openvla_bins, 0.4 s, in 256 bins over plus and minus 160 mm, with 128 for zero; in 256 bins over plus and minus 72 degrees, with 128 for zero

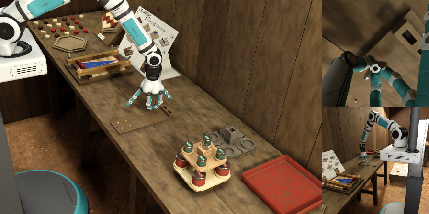R -44 -6 1756, -5 83 56, 33 54 -77, 12, tips 0 -14 146, 104 -34 137, 8 11 146, -8 12 146, -102 -34 138. Base. Camera 1827, 5 -83 -56

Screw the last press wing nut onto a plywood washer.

78 88 146 130 91 102 0 128 128 128 128 128 128 128 128 128 128 128 128 128 128 128 128 128 128
